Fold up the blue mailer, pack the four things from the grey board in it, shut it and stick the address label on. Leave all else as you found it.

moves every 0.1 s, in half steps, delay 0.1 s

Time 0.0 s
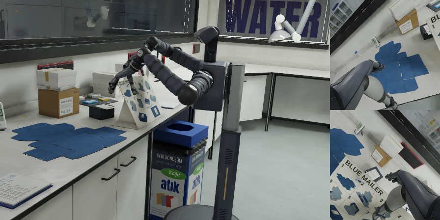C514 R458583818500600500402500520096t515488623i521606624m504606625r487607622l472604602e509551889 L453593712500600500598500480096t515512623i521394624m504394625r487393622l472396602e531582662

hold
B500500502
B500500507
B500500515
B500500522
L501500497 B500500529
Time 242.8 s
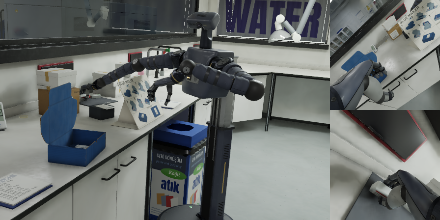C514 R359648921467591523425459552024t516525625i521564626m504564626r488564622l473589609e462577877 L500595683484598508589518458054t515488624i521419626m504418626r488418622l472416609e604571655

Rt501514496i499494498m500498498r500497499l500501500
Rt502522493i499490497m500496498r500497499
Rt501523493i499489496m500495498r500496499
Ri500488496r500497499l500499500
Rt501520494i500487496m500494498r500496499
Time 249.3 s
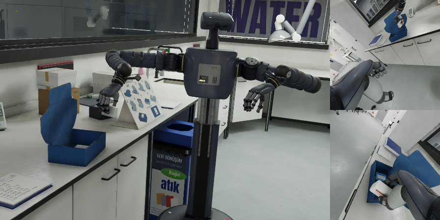C514 R441610681495600493446491416021t515527624i521563625m504563625r487562622l473583609e431558782 L607595666484598493590518540054t515488624i521419626m504418626r488418622l472416609e697571726

hold
R462518472502484499500
R424538445502468499500
R405546434501462497500
R405546432504462499500
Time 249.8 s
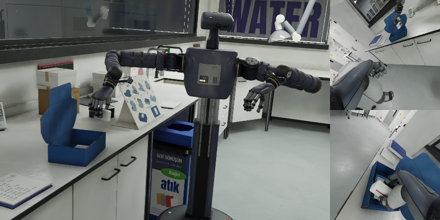C514 R431616674497600494459493409021t515527624i521563625m504563625r487562622l473583609e431558779 L607595666484598493590518539054t515488624i521419626m504418626r488418622l472416609e697571726

R415546432502466499500
R429550436500472500500
R454562448502484499500
R479574461503494501500
R493578479e518530458
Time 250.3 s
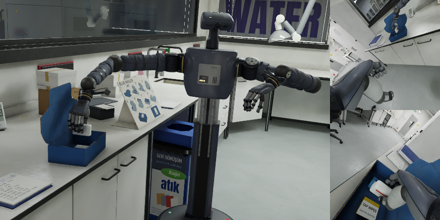C514 R413631658500600497482497402021t515527624i521563625m504563625r487562622l473583609e436563759 L607595666484598493590518540054t515488624i521419626m504418626r488418622l472416609e697571726

R496572495
R498554501
R501536502
R500528500
R500524500
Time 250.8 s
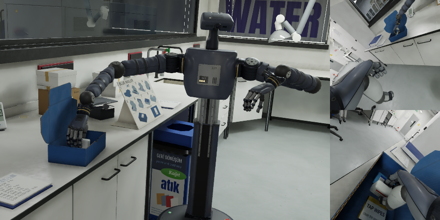C514 R412646656499600497482497402021t515527624i521563625m504563625r487562622l473583609e439571752 L607595666484598493590518539054t515488624i521419626m504418626r488418622l472416609e696572726

R502516499
hold
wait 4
R500498500
hold
R502498499
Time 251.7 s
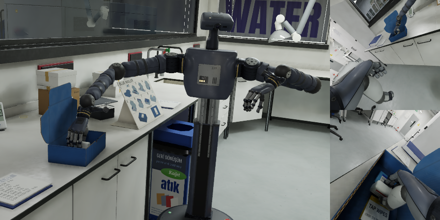C514 R412649656499600497482497402021t515527624i521563625m504563625r487562622l473583609e440573751 L607595666484598493590518539054t515488624i521419626m504418626r488418622l472416609e696572726

hold
hold
Rt500516496i500491497m501497499
Rt500505499i500497499m500499500r500499500
Rt500499500i500501500m500501500r500501500l500501500
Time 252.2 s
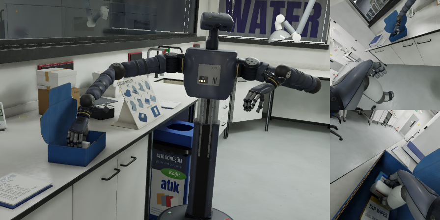C514 R413649656499600497482497402021t515527624i521563625m504563625r487562622l473583609e440573751 L607595666484598493590518539054t515488624i521419626m504418626r488418622l472416609e696572726

Rt500498500i500502500m500502500r500502500
Rt500497500i500503500m500503500r500504500
Rt500497500i500504500m500504500r500505500l500504500
Rt500495500i500507500m500508500r500509500l500506500
Rt500497500i500506500l500503500
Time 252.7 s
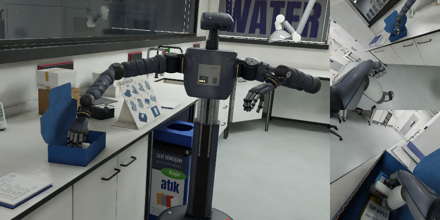C514 R413649656499600497482497402030t515523624i521568625m504568625r487567622l472587609e440573751 L607595666484598493590518539054t515488624i521419626m504418626r488418622l472416609e696572726

Rl500498500
Rl500495500
R498496501t500497500i500504500m500503500r500504500l500497500
R499476503m500503500l501496499
R501450502t500496500i500504500m500504500r500504500l499502499
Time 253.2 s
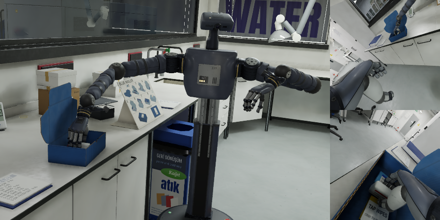C514 R412648656499600497482497402041t515519624i521575625m504575625r487575622l473581611e440573751 L607595666484598493590518539054t515488624i521419626m504418626r488418622l472416609e696572726

R505416509t500489500i500510500m500511500r500510500l499511497
R510394520502502499500t500496500i500503500m500504500r500503500l499506499e479440540
R530404541500510500500t500490500i500509500m500509500r500509500l500506498e474444565
R552424559498518501500t500485500i500515500m500514500r500515500l500512495e475458586 Le500494500
R572440569498526501500t500478499i500522499m500522500r500523500
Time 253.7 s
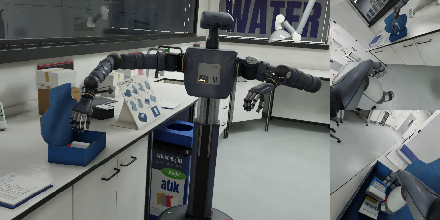C514 R417625662498600497477497403062t515508625i521585626m504586625r487586622l472590609e435561762 L607595665484598493590518539054t515488624i521419626m504418626r488418622l472416609e697571726

R585448568496532499500t500483498i500517498m500518499r501515499l500511495
R593450567494538502500m500510499r500509499
R595448566494540502500m500503500l500503498
R567462546496528501500r500502500
R528486521500512500500
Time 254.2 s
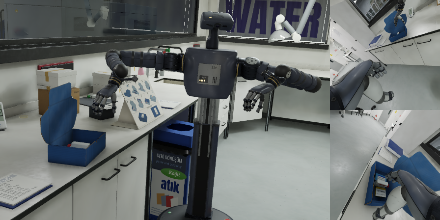C514 R440611680495600492448490415096t515488623i521606624m504606625r487607621l472603603e431557782 L607595666484598493590518539054t515488624i521419626m504418626r488418622l472416609e697571726

hold
hold
hold
hold
hold
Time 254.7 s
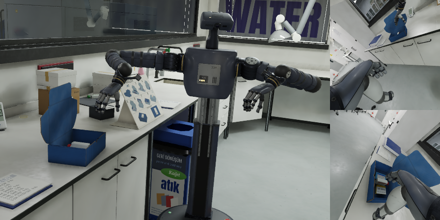C514 R441610681495600492445491417096t515488623i521606624m504606625r488607621l473601604e431557783 L607595666484598493590518539054t515488624i521419626m504418626r488418622l472416609e697571726

R504500501
hold
hold
hold
hold
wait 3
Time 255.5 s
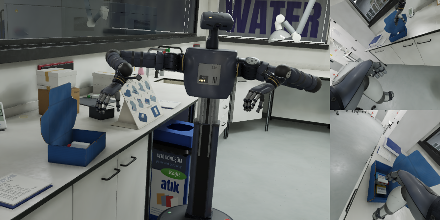C514 R442610681495600493446491417096t515488623i521606624m504606625r488607621l473602604e431557782 L607595666484598493590518539054t515488624i521419626m504418626r488418622l472416609e697571726

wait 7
B500500498
B500500491
B500500481
B500500471
R497500503 L496500501 B500500461
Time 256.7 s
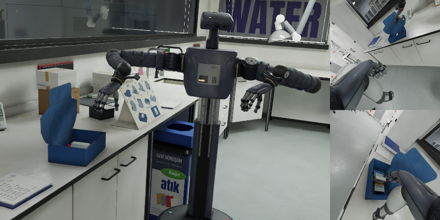C514 R439610685495600493443491418096t515488623i521606624m504606625r488607621l473602603e431557786 L604595665483598494591518537054t515488624i521419626m504418626r488418622l472416609e695571723

R497500503 B500500452
B500500445
R499500503 L498498501 B500500439
B500500432
L498500501 B500500427
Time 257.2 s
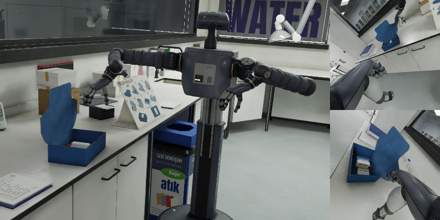C514 R419610716493600494427491432096t515488623i521606624m504606625r488607621l473603603e433557813 L576595661482598497597518517054t515488624i521419626m504418626r488418622l472416609e679571701

B500500424
B500500422
B500500420
B500500420
B500500422
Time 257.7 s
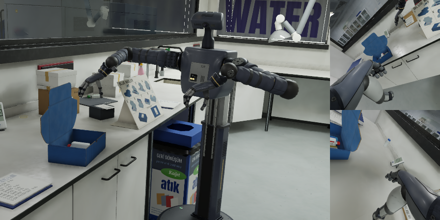C514 R404610765492600496410491456096t515488623i521606624m504606625r488607621l473603603e445557853 L537595666483598503598518488054t515488624i521419626m504418626r488418622l472416609e648571674

B500500425
B500500429
B500500434
B500500440
B500500448
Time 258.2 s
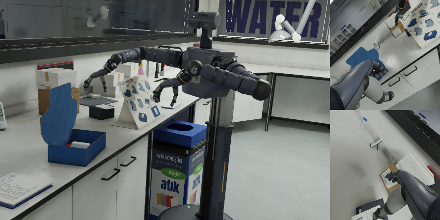C514 R402610811491600498402491482096t515488623i521606624m504606625r488607621l472603603e467557886 L504595680484598507591518462054t515488624i521419626m504418626r488418622l472416609e612571657

B500500456
R499498498 L501500497 B500500465
B500500474
L503500497 B500500484
R501500496
